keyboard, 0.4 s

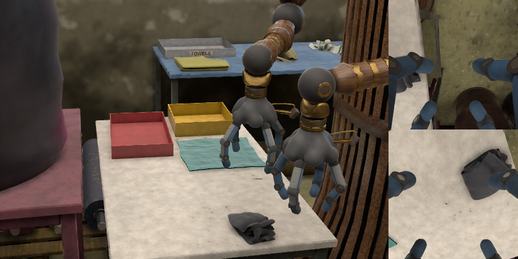R 172 620 1444, -1 100 1, -88 0 -47, 146, tips 0 -84 179, 80 0 180, 0 82 180, -80 0 180. L 277 617 1185, 0 100 0, 83 0 -56, 85, tips 0 52 179, 52 0 179, 0 -52 179, -51 0 179. Base. Camera 808, 0 35 94, 100 -1 0

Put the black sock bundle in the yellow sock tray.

R> a4 r3 s79 e11 z11 index -1 0 0 middle 0 -2 -1 ring 1 0 0 L> r5 s1 x20 thumb 0 -8 0 index -8 0 0 middle 0 7 0 ring 11 0 0
